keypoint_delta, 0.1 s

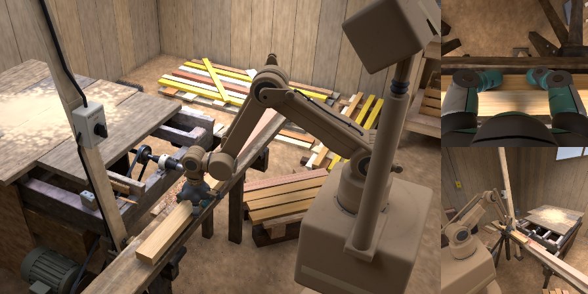R -91 1140 1243, 0 100 -1, -86 0 -51, 64, tips 0 -30 115, 27 15 117, -57 33 119. Camera 1903, 0 57 82, 100 0 0

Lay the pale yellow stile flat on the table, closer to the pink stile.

R502514502486501493511501508t500508496i481490485m537478491
